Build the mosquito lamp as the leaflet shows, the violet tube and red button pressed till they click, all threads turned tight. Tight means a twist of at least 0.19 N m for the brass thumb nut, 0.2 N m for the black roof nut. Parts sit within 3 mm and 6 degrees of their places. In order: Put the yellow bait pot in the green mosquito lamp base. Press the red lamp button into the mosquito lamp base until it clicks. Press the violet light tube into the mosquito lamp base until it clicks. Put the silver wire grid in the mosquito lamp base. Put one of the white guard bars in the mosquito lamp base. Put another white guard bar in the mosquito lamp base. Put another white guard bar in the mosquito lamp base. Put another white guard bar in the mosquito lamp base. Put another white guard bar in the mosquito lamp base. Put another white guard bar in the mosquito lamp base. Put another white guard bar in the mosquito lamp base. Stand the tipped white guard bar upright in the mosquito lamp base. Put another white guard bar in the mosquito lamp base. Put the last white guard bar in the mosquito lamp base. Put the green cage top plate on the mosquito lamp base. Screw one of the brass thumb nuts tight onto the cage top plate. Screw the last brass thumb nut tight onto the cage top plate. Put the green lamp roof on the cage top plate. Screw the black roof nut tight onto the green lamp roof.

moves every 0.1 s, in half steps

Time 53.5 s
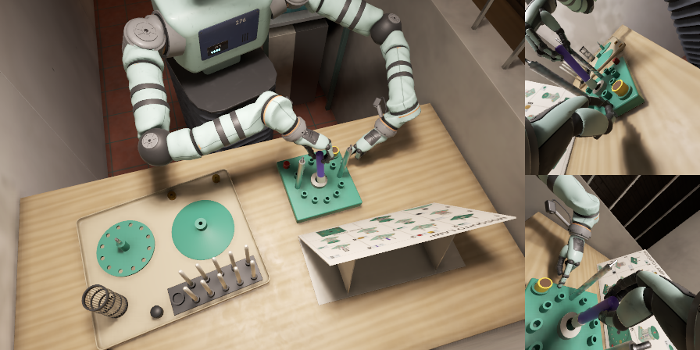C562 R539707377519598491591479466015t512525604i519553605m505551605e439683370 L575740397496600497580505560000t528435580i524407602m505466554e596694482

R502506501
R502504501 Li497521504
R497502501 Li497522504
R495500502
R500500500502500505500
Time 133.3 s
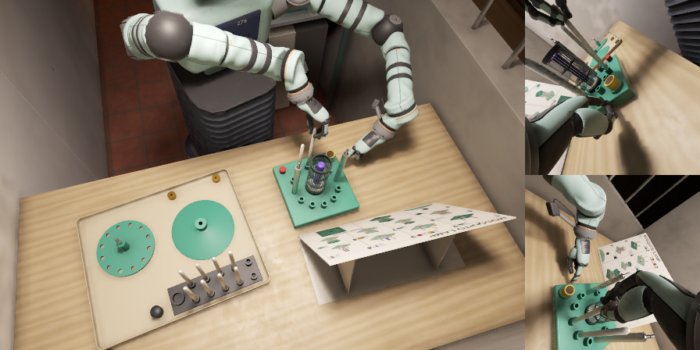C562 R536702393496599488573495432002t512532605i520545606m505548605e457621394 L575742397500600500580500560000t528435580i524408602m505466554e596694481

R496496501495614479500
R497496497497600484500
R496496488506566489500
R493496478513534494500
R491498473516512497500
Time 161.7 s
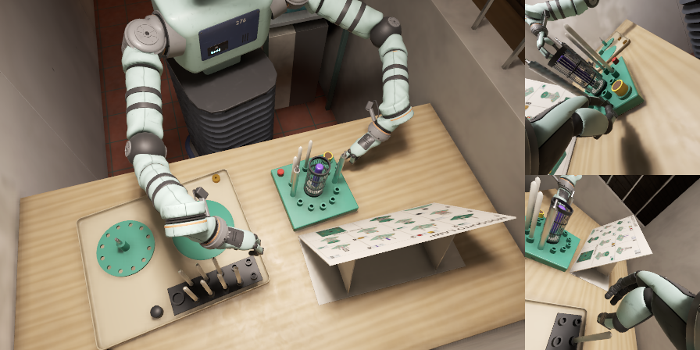C562 R490700311500600500598500483023t512522604i520557605m505557605e431685369 L570740393497600498577503564000t528435580i524408602m505466554e595694479

R473508446
R482504462
R489502477
Li498516504
R500498500499502502500
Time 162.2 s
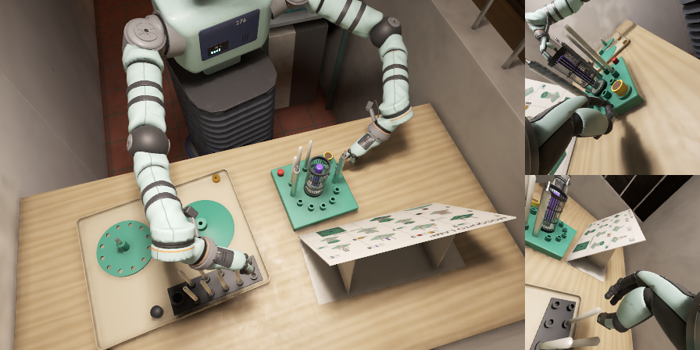C562 R486701303500600500598500482023t512522604i520557605m505557605e435677369 L570740393497600498577503564000t528435580i524408602m505466554e595694479

hold
hold
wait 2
R502496505
R502496507
hold
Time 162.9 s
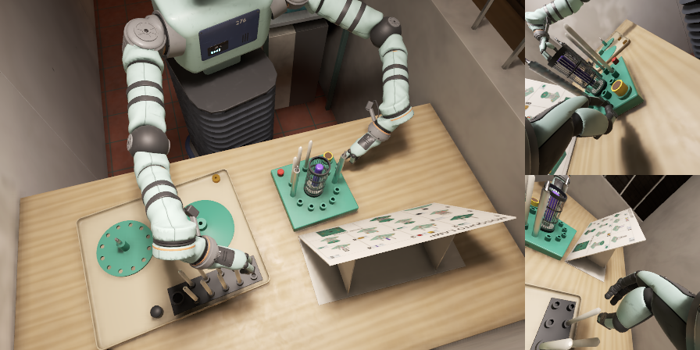C562 R486701303500600500598500482023t512522604i520557605m505557605e435677369 L570740393497600498577503564000t528435580i524408602m505466554e595694479

hold
hold
hold
hold
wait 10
R501520503
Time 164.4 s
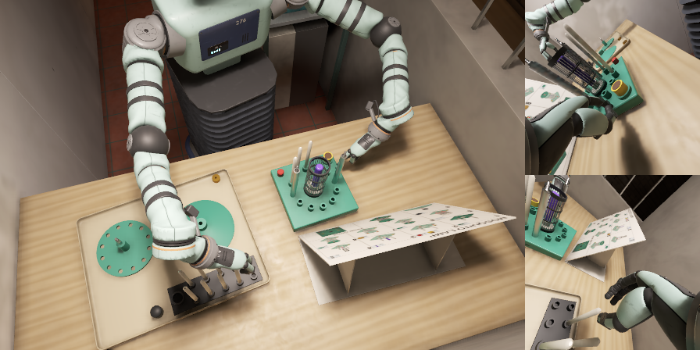C562 R486702303500600500598500482023t512522604i520557605m505557605e435677369 L570740393497600498577503564000t528435580i524408602m505466554e595694479

R502540505 Li498516505
R501540504
R501528503
R501514503 Li498517504
R501504504 Li498518504
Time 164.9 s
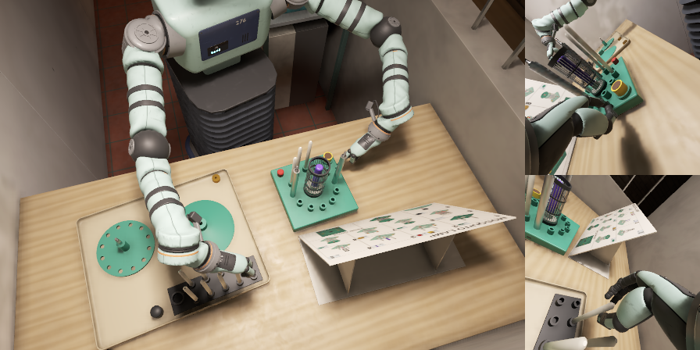C562 R486710303500600500598500482023t512522604i520557605m505557605e434683369 L570740393497600498577503564000t528435580i524408603m505466554e595694479

hold
R501498503 Li499517504
hold
Li499517503
hold
Li499516503
Li499515503
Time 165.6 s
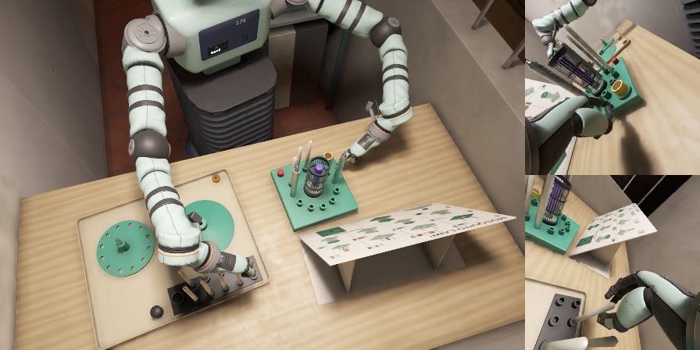C562 R486710303500600500598500482023t512522604i520557605m505557605e434683369 L570740393497600498577503564000t528435580i524408602m505466554e595694479

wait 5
Li499515504
hold
hold
Li498515504
Rt501505500i500497500m500496500
Rt501506500i500496500m500495500
Ri500496500m500495500
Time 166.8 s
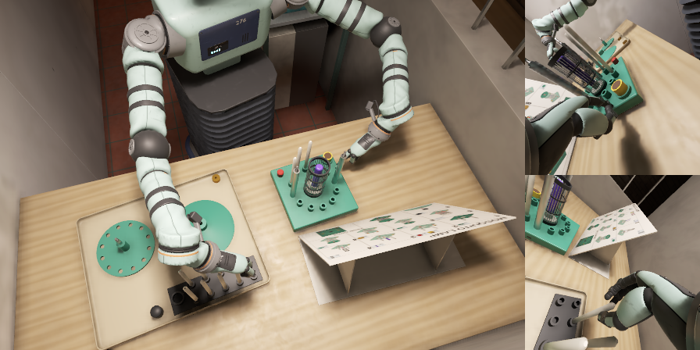C562 R486710303500600500598500482017t513525605i520555605m505554605e434683369 L570740393497600498577503564000t528435580i524408602m505466554e595694479

Rt500505500i500495500m500495500
Rt500504500i500495500m500495500
Rt500504500i500495500m500495500
Rt500504500i500495500m500495500
Rt500505500i500495500m500495500
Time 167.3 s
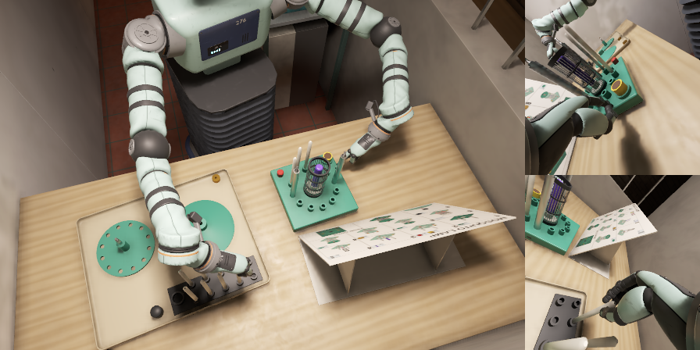C562 R486710303500600500598500482005t513530605i520548605m505548606e434683369 L570740393497600498577503564000t528435580i524407602m505466554e595694479

Rt499500500i500495500m500500499
Rt500504498i499499499m500498498
R501490503t500504498i499500499 Li498515503
R501468503
R501442504m500498500
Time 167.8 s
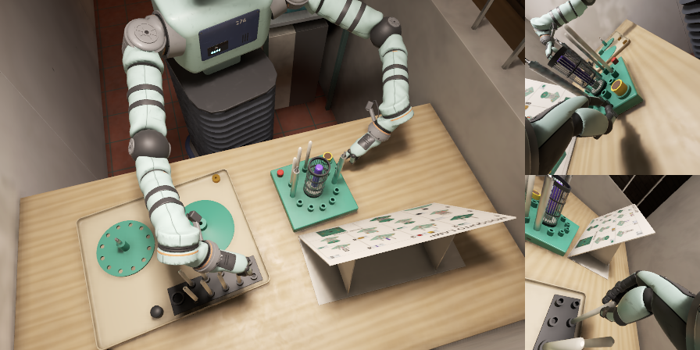C562 R486707303500600500598500482003t513531604i520547605m505547605e435681369 L570740393497600498577503564000t528435580i524408602m505466554e595694479

R505416510500502500500 Li498516504
R508402518500504500500
R517402530500508500500
R527408542500514500500
R536420553500518500500 Li499516504
